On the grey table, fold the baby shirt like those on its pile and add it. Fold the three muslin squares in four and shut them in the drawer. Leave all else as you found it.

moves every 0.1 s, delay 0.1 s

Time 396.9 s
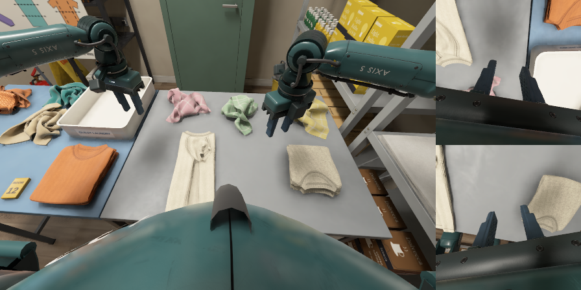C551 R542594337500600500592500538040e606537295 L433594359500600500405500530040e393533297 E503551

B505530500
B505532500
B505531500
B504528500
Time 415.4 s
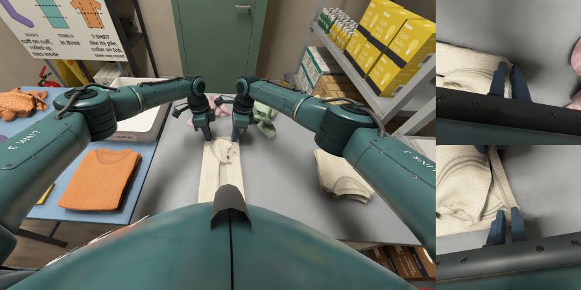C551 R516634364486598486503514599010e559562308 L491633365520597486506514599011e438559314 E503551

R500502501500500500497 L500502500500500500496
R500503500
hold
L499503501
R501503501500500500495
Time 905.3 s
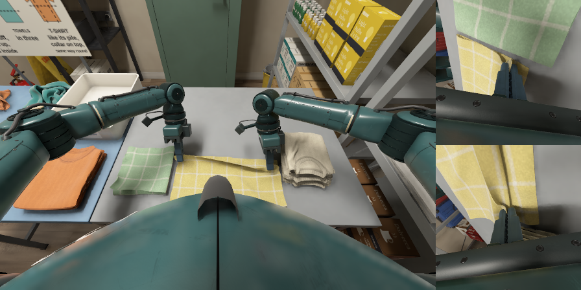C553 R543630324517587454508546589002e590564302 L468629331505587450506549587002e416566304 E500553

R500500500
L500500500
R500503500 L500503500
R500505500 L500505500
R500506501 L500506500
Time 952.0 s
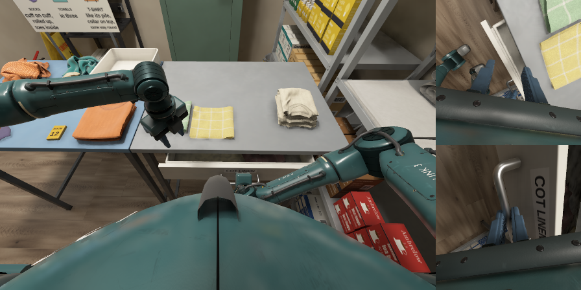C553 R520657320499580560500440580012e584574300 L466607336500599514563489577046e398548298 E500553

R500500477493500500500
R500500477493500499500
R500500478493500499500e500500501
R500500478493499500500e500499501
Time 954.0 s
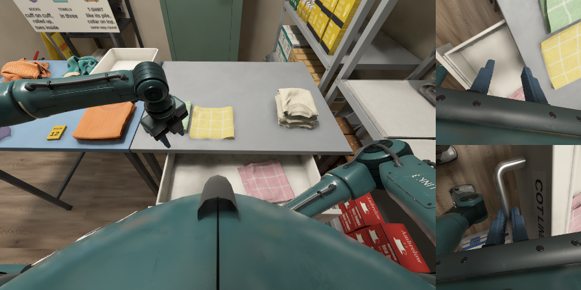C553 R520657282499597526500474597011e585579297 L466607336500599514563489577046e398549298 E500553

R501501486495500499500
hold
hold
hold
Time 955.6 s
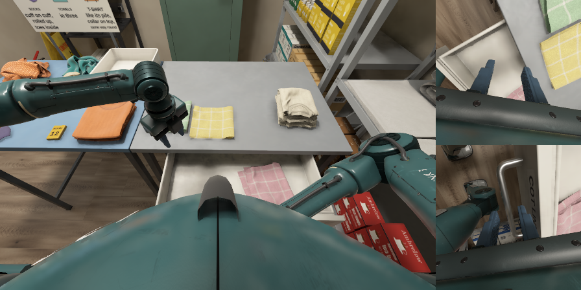C553 R520646277500599515500485599032e586574299 L466607336500599514563489577046e398548298 E500553

R500478498495500500500
R500480499495499500500
R500482501497498500500
R500484505499496500500
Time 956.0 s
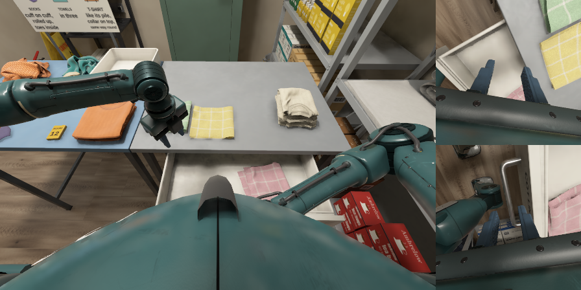C553 R520637277500600509498491600032e588569301 L466607336500599514563489577046e398548298 E500553

R500485510499495499500
R500485515499494499500
R500486519499493499500
R499487522500493500504
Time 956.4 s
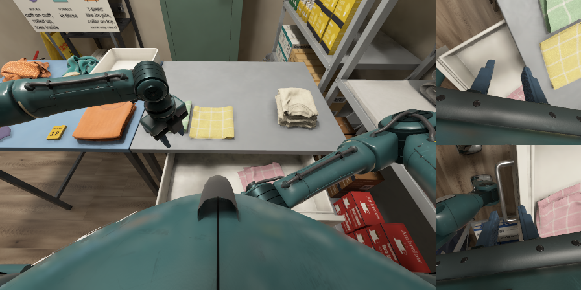C553 R520631282500600508489492599032e589563303 L466607336500599514563489577046e398548298 E500553

R499487524500492500500e504478505 L499500500500499500500
R499488524499492499500 L497499501499498499503
R499489525499491499500 L496499501499498499500
R499490525500490499500 L496498501499497499496
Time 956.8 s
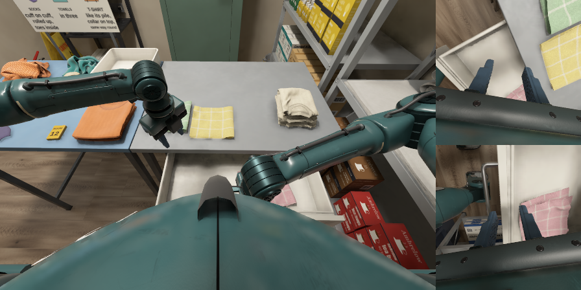C553 R519625294500600507475493597036e591554305 L465607336501599513561489578048e397548298 E500553

R499490525501489499500 L495498501499496499500
R498490526502488499500 L494498502499496499500
R498490527503486499503 L493498502499495498500
R498490529504484498500 L492497502498495498500
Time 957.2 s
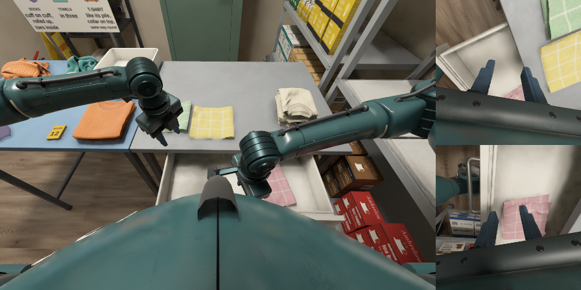C553 R519621306500599510456491590039e591548306 L462605337502599512555489583045e395548296 E500553

R497490531504483498497 L492497502498495498500
R497491532503482498500 L491497503498494498503
R497491532503481498500 L491497503498493497500
R497492532504481498500 L490497503498493497495
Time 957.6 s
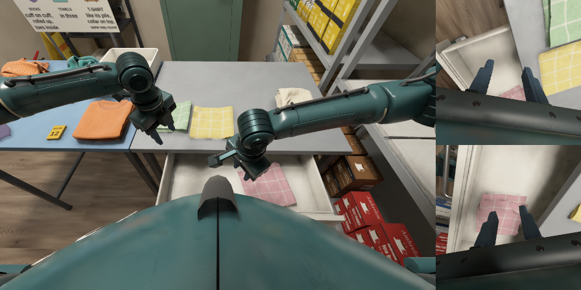C553 R517617320500599515434489574035e590543307 L459604338505599509547490587047e392548294 E500553

R497493532504481498500e495488503 L490497503498493498500
R497493533504482498500 L490496503498493498500
R498494532504483499505 L489496503498493497500
R498495531503483499500 L489496503498492497500e494496494
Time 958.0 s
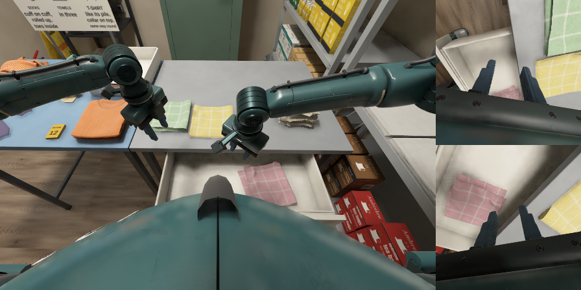C553 R516613333498598520416487553040e588538308 L454601339508599506537491592043e389547292 E500553

R498497530503485498497 L489497503497492497500e495495495
R497499529503487498500 L489496504497492497500
R497501528503488499500 L489496503498493498500
R498501528503489499500 L489496503498493498500
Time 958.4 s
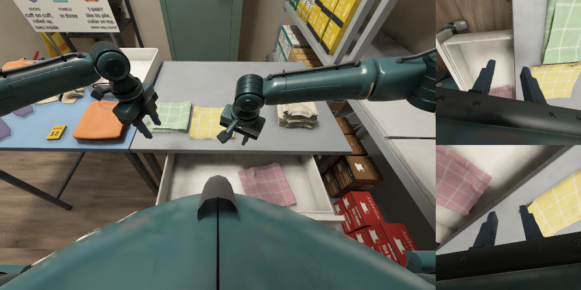C553 R515614344496597523408488537037e585538309 L450601341511599504527493596043e387547289 E500553

R498504528503490499500 L489496503498493497500
R497506529503490499500 L489497503498493497503
R497507529503490500500 L490497503498493498500
R498508528503491500500 L491497503498493498496
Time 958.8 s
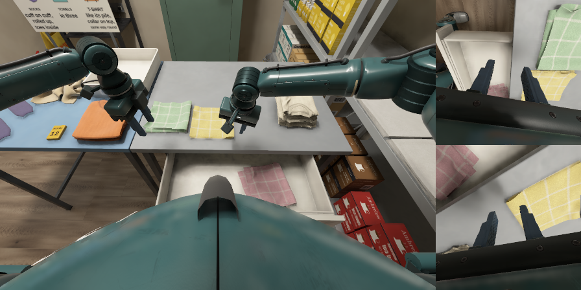C553 R514616359493596526403488520037e582541311 L445599342515599502515495599045e385546287 E500553

R498509528503491499500 L491496503498493498500
R497509527503492499500 L491497503498494498500
R498509526503492499500 L491497502498494498500
R498509524503493500500 L493498502498495498500
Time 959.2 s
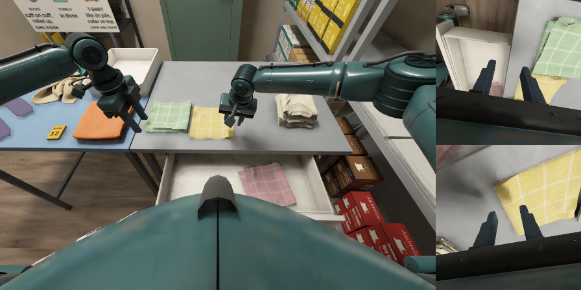C553 R513620370492595529401489508037e576545312 L441598343518598501506498600042e383546285 E500553

R498508522502494500500e486505503 L494498502498495498500
R498507520502494500500 L494498502499496498503
R498506517502495499500 L495498502499497499500
R499505513502496499500 L496498501499497499495
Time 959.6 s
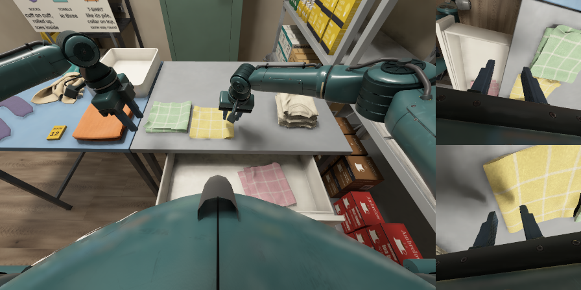C553 R513623377490595530401489500037e571548313 L439597344520598500501500600045e382546284 E500553

R500502508 L498499501
hold
hold
hold
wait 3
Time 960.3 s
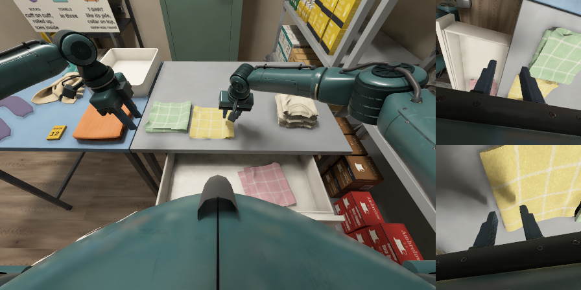C553 R513624379490595531401490498037e570548313 L438597344521598500499500600040e382546284 E500553

R500500501
hold
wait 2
R500504500500500500504
R500507500
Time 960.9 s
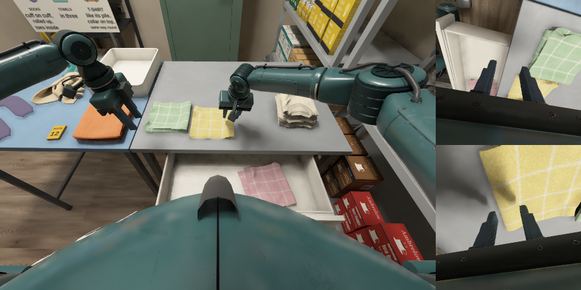C553 R513625379490595531401490498041e569549313 L438597344521598500499500600040e382546284 E500553

R500510500
R499512500
R499512500
R500512500
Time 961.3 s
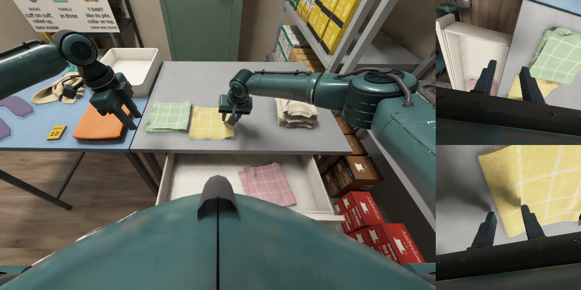C553 R512630379490595531401490498041e568552313 L438597344521598500499500600040e382546284 E500553

R500510500
R500508500
hold
hold
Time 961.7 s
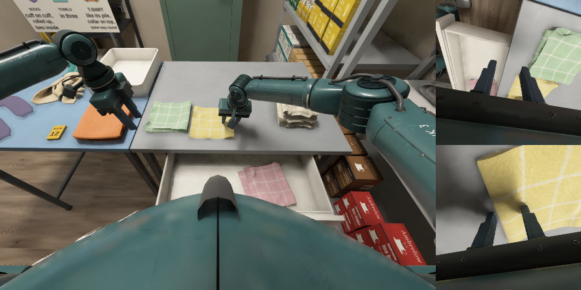C553 R512632380490594531401490498041e567554312 L438597344521598500499500600040e382546284 E500553

hold
R500503500500499500495
hold
R499503500500500501500
hold
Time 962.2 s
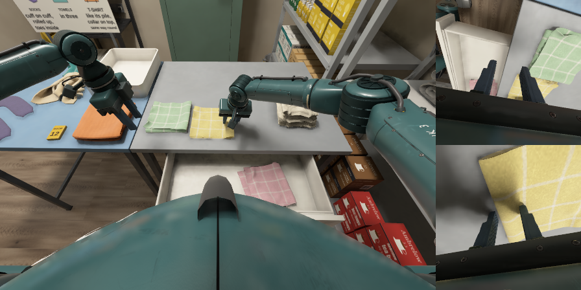C553 R513632380490594531400490498037e567553312 L438597344521598500499500600040e382546284 E500553

R498503500499500501495
hold
R498503500500499501497
hold
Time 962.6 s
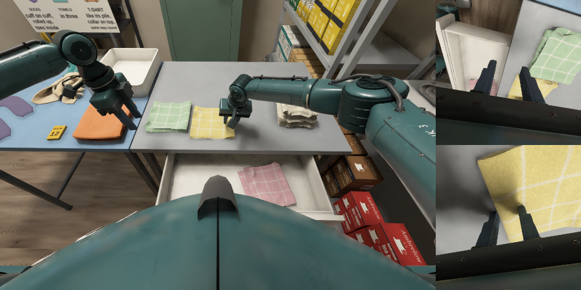C553 R513632380490595531400490498029e567554312 L438597344521598500499500600040e382546284 E500553

R498503499500500501496
hold
hold
hold
R499503499500500500494
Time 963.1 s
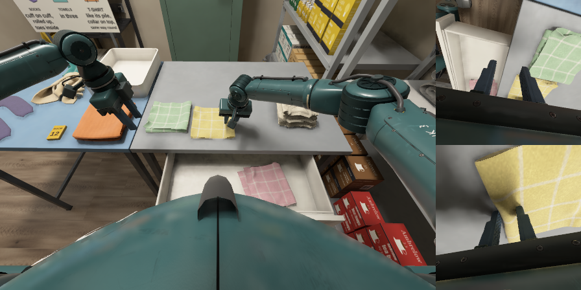C553 R513632380490595531401490498026e567554312 L438597344521598500499500600040e382546284 E500553

hold
hold
L500500500
R500503499499499500495
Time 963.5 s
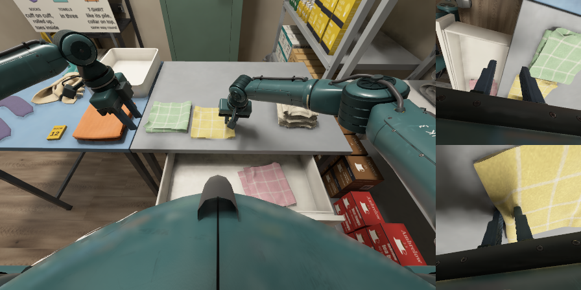C553 R512632380490594531401490498020e567554312 L438597344521598500499500600040e382546284 E500553

hold
R501503500
hold
R501503499500501500494
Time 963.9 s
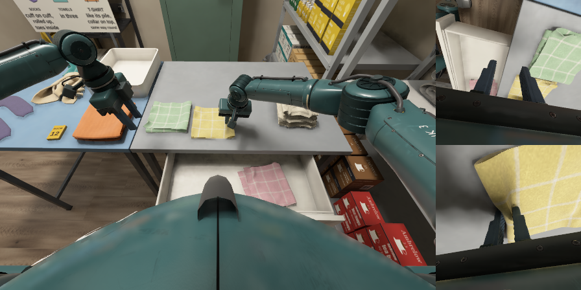C553 R512632380489594531401489497013e567554312 L438597344521598500499500600040e382546284 E500553

hold
hold
hold
R501503500499500499493
R501503500499500499493
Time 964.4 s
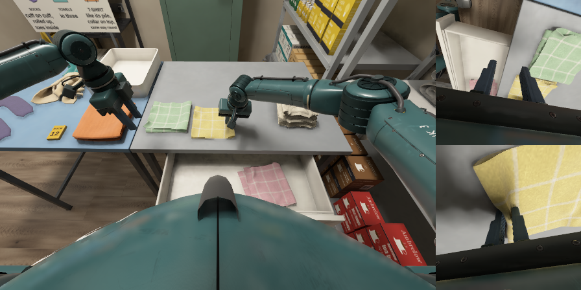C553 R512632380489594531401489498011e567554312 L438597344521598500499500600040e382546284 E500553

R501503499500500499496
hold
R501503500500500500494
hold
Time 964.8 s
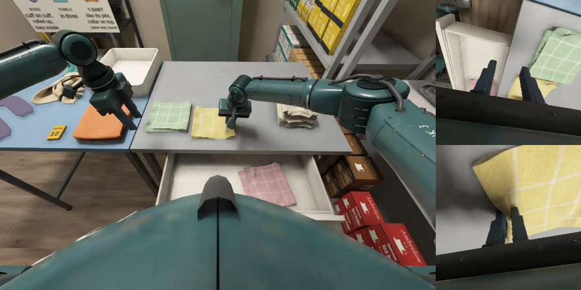C553 R512632380489594531401489498011e567554312 L438597344521598500499500600040e382546284 E500553

hold
hold
R502503499499500499500
hold
R501503500
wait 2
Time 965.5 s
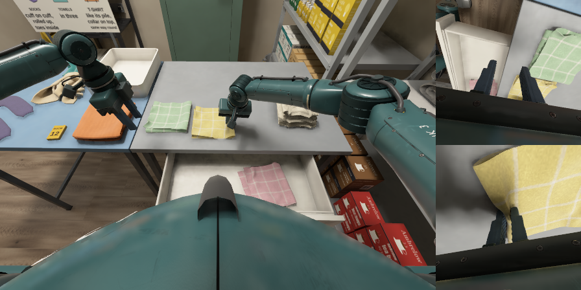C553 R512632380489594531401489498010e567554312 L438597344521598500499500600040e382546284 E500553

R503502497500502500500
R506501495499505500500
R508499494499507501500
R508498492498508501500
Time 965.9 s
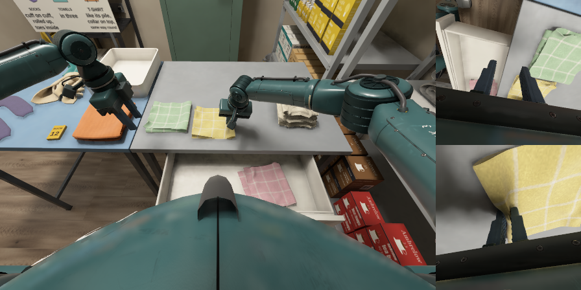C553 R513632378490595531401489502010e570553312 L438597344521598500499500600040e382546284 E500553

R508497492498509501500
R507496492499509501500e510492499
R506496491499510501500e508492500
R504497490499511501500
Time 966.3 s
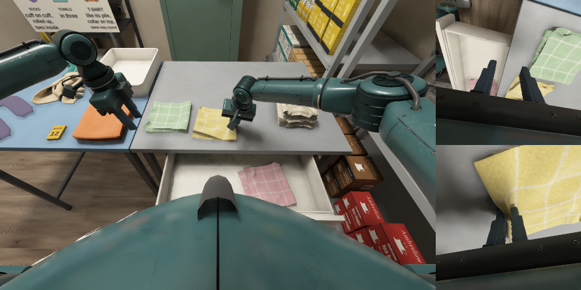C553 R516630375492595531402487516010e574550312 L438597344521598500499500600040e382546284 E500553

R503498489499511501500
R501499489498511501500
R500499488498512502500
R500499487499513502500
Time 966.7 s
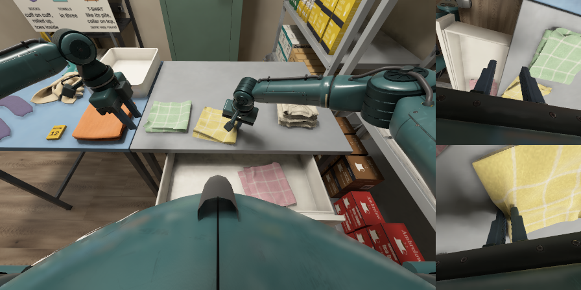C553 R517629370495595530406485532009e576549311 L438597344521598500499500600040e382546284 E500553

R500499487499514501500
R499500486498514501500
R498500486499515502500
R498500486499515502500
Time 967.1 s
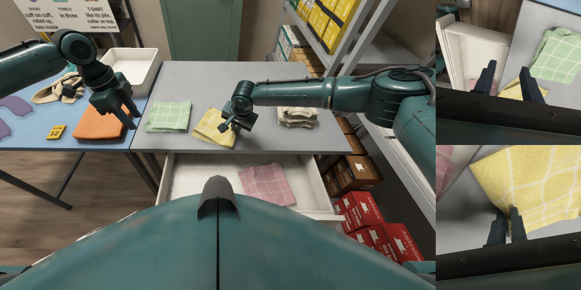C553 R517629364499596529416484551009e577549311 L438597344521598500499500600040e382546284 E500553

R497500486499515502500
R495500487499515502500e497498501
R493501487499515502500
R492500487499516502500
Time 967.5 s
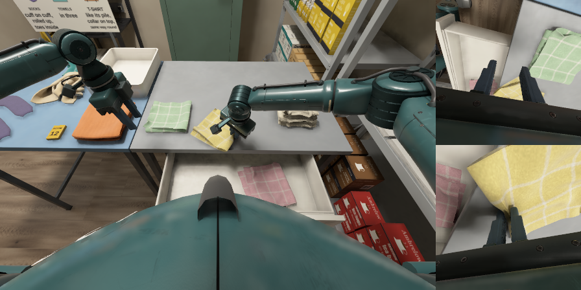C553 R515629359502596528430481569009e576549311 L438597344521598500499500600040e382546284 E500553

R490501486499516503500
R490500487499515503500
R490500487499515502500
R491500487500514502500
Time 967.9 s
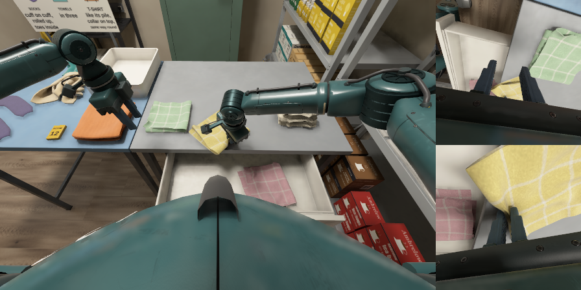C553 R511629352505596526452480585009e574551312 L438597344521598500499500600040e382546284 E500553

R491500486500514502500
R492501485499514502500
R492501485499513502500
R491501485499513502500
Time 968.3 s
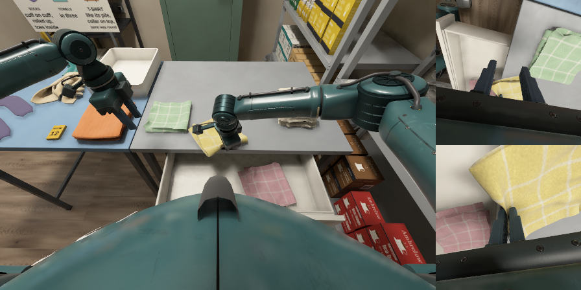C553 R508629347507597524468479593003e572553312 L438597344521598500499500600040e382546284 E500553

R491502484499512502500
R492502485499511501500
R494501488500510501500
R495501491500508501500
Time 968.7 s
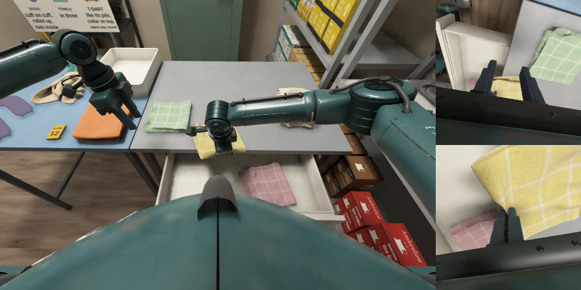C553 R504630340509597522486479597003e569555312 L438597344521598500499500600040e382546284 E500553

R497501494
hold
hold
hold
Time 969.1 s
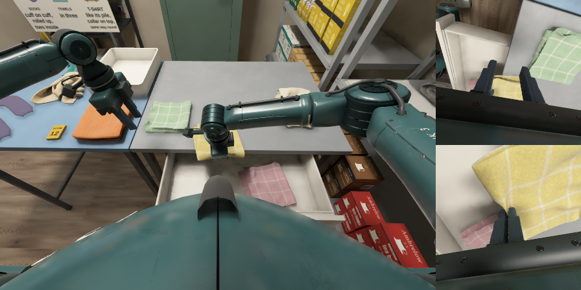C553 R503630338509597522491479597003e568555312 L438597344521598500499500600040e382546284 E500553

R502502495500499501500
R503503489500498501500e507498499
R504505483501497501500
R504505482501497501500
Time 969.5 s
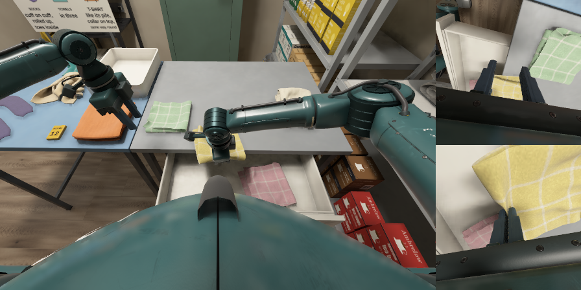C553 R504631334507597523489478597003e571555311 L438597344521598500499500600040e382546284 E500553

R505507480500497501500
R504507481500497501500
R504508482501497501500
R503508483
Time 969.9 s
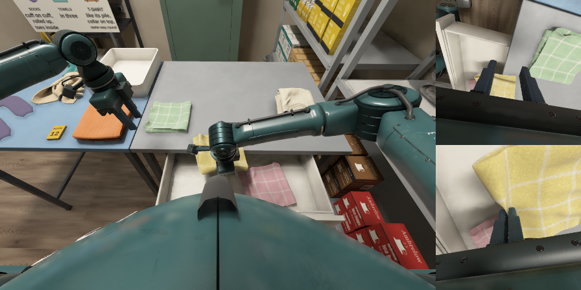C553 R506635326505597524485477596003e574557310 L438597344521598500499500600040e382546284 E500553

R503510484500498501500
R504511484
R504511485501498500500
R502511486
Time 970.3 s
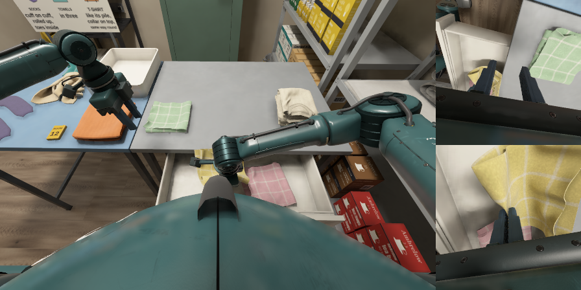C553 R507639319503597525482476595003e576561309 L438597344521598500499500600040e382546284 E500553

R502513487500499501500
R502513488499500501500
R502513489498500500500
R502513489e497505499
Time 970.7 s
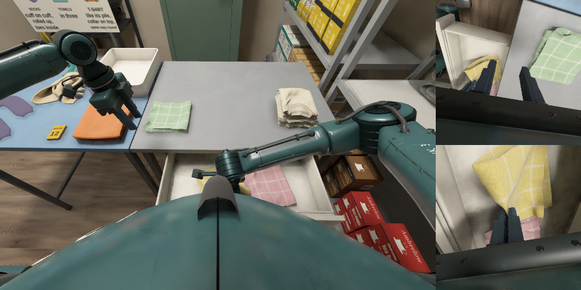C553 R508645314502597524482477596003e577564307 L438597344521598500499500600040e382546284 E500553

R502512490498500499500
R501511491
R502512492497500500500
R502511492496500500500
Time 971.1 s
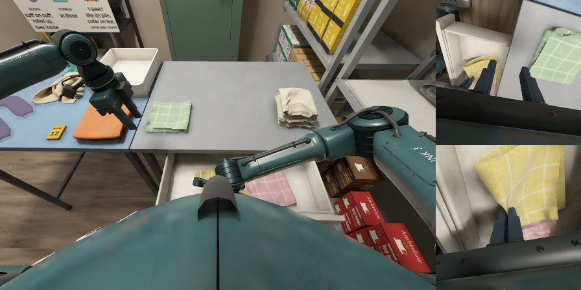C553 R509650309503598520481481596003e576567307 L438597344521598500499500600040e382546284 E500553

R502510494495500500500
R501510494494500500500
R501508495495501500500
R501506496496501500500
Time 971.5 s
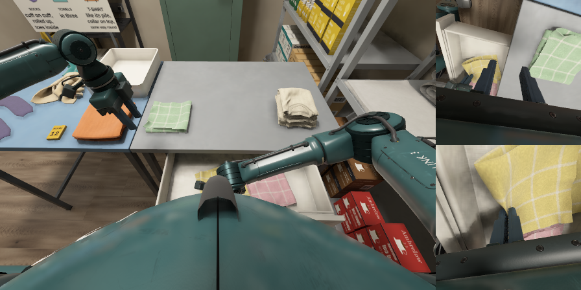C553 R510654307503599513482488598003e576569306 L438597344521598500499500600040e382546284 E500553

R500503498
R500501499
hold
hold
R500504500496500500500
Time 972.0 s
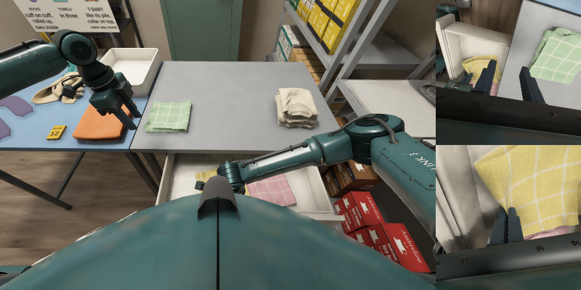C553 R510655307503599512482489598003e576569305 L438597344521598500499500600040e382546284 E500553

R500508500493500500500
R500509500492500500500
R500508500492500500500
R500505500495500500500
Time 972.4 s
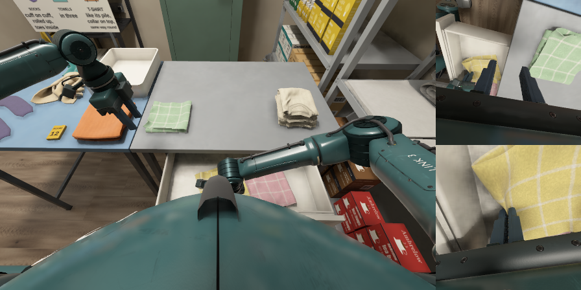C553 R510658307503600500482500598003e575571305 L438597344521598500499500600040e382546284 E500553

hold
R500500500
hold
R500500500500500500505
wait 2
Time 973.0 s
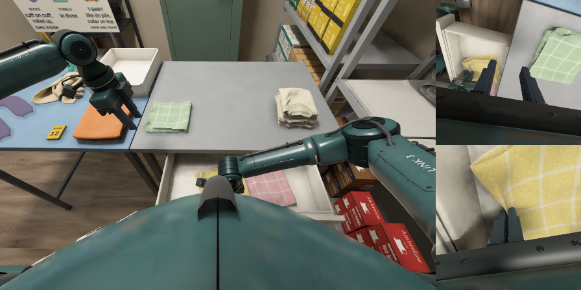C553 R510659307504600499482502598006e575571305 L438597344521598500499500600040e382546284 E500553

hold
R500500500500500500508
hold
R500500500500500500507
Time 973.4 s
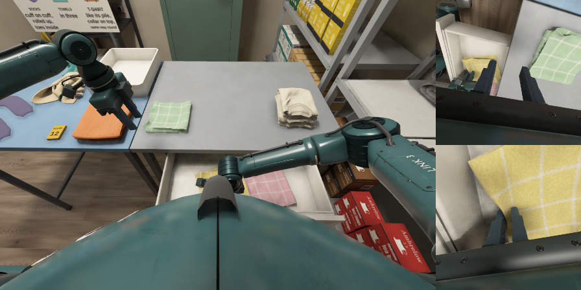C553 R510659307503600499482502598014e575571305 L438597344521598500499500600040e382546284 E500553

hold
R500499500500500500503
R500496500
R500492500500500500503
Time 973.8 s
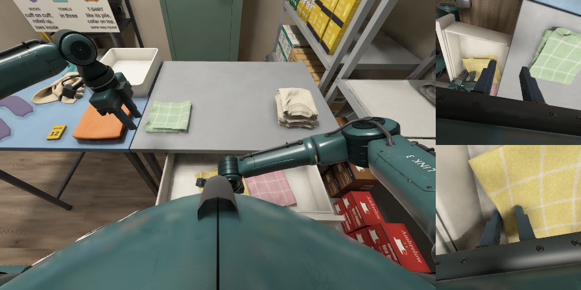C553 R510658306504600499482502598024e575571305 L438597344521598500499500600040e382546284 E500553

R501488499
R501485499
R502483500
R503481501501501500500
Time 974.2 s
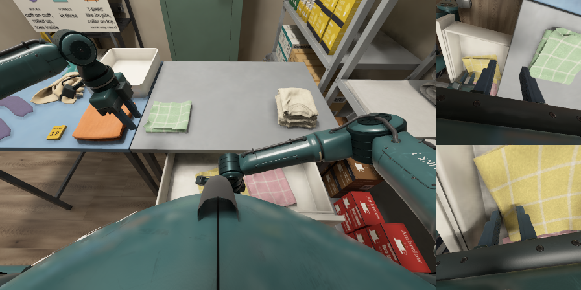C553 R510652306503600499482501598027e577567306 L438597344521598500499500600040e382546284 E500553

R505478502502501502500e511486502
R507476502502501502504e515484501
R509475503502502503500e516483500
R510475503502503503500e519485498
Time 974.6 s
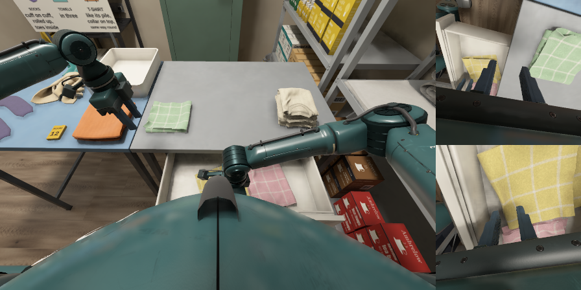C553 R513643307501600502484498599031e583561306 L438597344521598500499500600040e382546284 E500553

R511477503502502503500
R511478503502502503500
R513480504502502503500
R516482503502502503500
